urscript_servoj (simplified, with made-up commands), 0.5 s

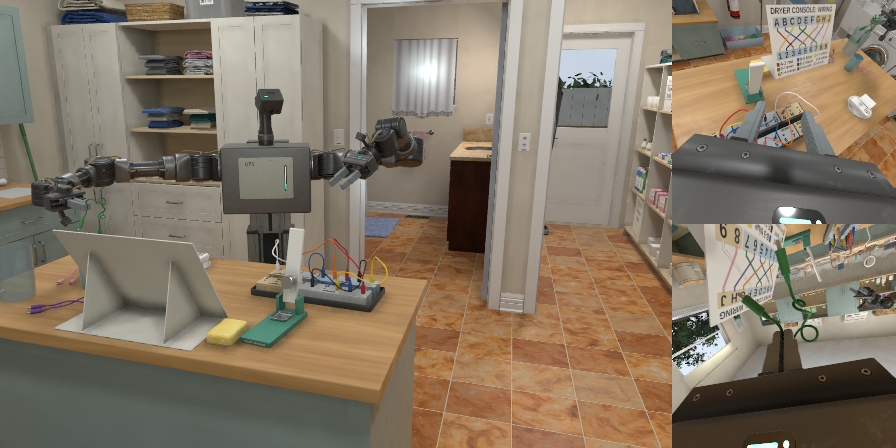R joints 99 72 -107 65 9 62 -86, 634 -516 280, 58 81 -8, -81 58 1, 3. L joints 108 51 -81 85 -56 28 83, 651 247 340, 42 -74 -53, -87 -49 0, 51. Torso joints 724. Base. Camera 2264 120 631, -97 7 -25, 7 100 0
right: servoj([1.7222, 1.2648, -1.8744, 1.1376, 0.1507, 1.0789, -1.4928])
right: rq_move(248)
left: servoj([1.8786, 0.8851, -1.4071, 1.4798, -0.9757, 0.4865, 1.4482])
left: rq_move(138)
set_torso([0.724])
set_base([0.000, 0.000, 0.0000])

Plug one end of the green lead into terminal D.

right: rq_move(247)
set_base([0.000, 0.000, -0.0004])
